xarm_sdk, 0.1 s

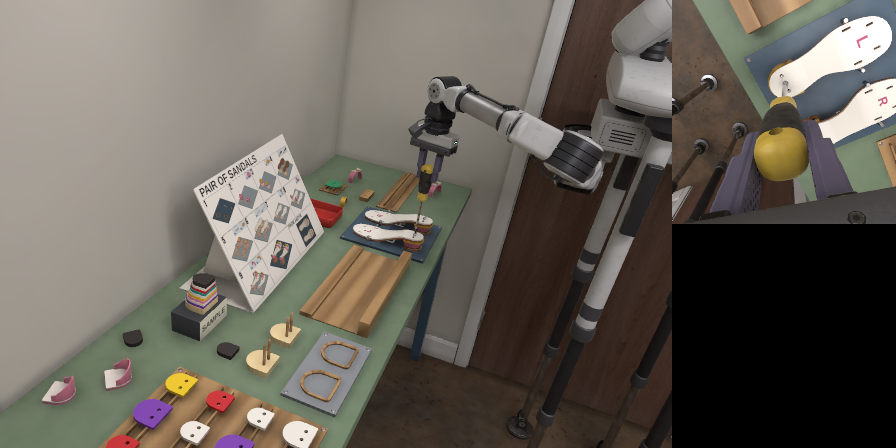R 600 154 228, 0 0 -100, 97 -23 0, 31. Base. Camera 373 1486 761, 29 -83 -47, -92 -38 11
arm.set_servo_cartesian([600.3, 154.1, 228.0, -180.0, -0.2, 76.6])
arm.set_gripper_position(239)
base.move(0.0, 0.0, 0.0)

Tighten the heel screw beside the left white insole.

arm.set_servo_cartesian([601.2, 153.5, 228.0, -180.3, 0.2, 99.4])
arm.set_gripper_position(167)
